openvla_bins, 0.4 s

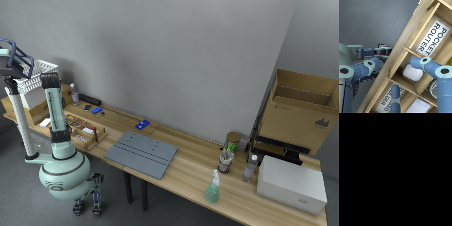R -898 117 1779, -21 82 53, 42 -42 81, 60, tips 0 -38 147, 33 19 147, -33 19 147. Base. Camera 1329, 4 -80 -60

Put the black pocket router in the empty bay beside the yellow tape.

131 86 109 130 118 121 178 128 117 128 138 134 128 118 134 128 128 128 128
